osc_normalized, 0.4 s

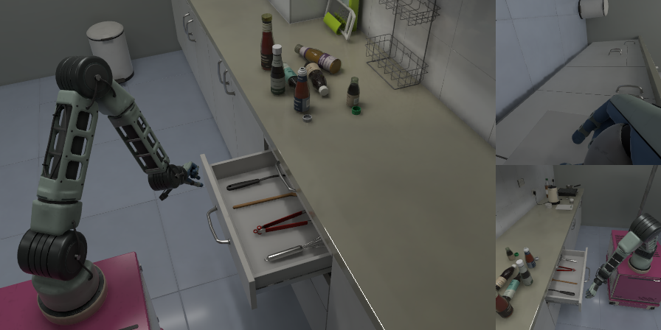R 606 -520 622, 0 -68 -73, 100 0 0, 14, tips 12 21 105, 13 58 105, 6 37 62, -8 34 55, -18 32 50. Camera -691 -365 1810, 73 -19 -66, -30 -95 -6

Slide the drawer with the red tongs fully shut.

[0.000, -0.059, 0.000, 0.000, 0.000, -0.001, 0.64, 0.000, 0.000, 0.000, 0.000, 0.000, 0.000, 0.000, 0.000, 0.000, 0.000, 0.000, 0.000, 0.000, 0.000, 0.000]
